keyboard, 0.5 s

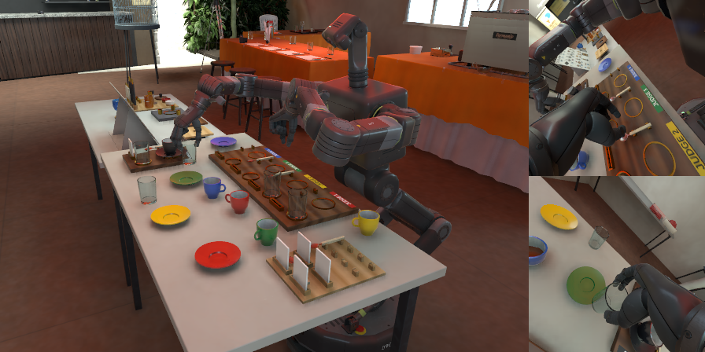R -265 504 1406, -2 100 0, -80 -1 -60, 49, tips 15 14 124, 24 78 125, 6 78 125, -11 43 56, -22 42 51. L 79 468 1351, 0 100 0, 49 0 -87, 8, tips 15 -31 124, 15 -63 126, 6 -44 74, -10 -40 66, -21 -39 59. Base. Camera 622, 1 40 91, 100 -1 0

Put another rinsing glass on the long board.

R> d99 r2 w52 q15 x15
